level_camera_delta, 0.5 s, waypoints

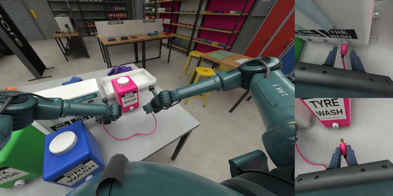R -4 456 413, -40 80 45, 75 0 67, 17. L -291 517 373, -64 71 28, 75 50 44, 36. Base. Head -15 42. Camera 586, 0 67 74, 100 0 0

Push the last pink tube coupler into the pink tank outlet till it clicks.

R430581527493528495483 L534364501505514491500 B500500500
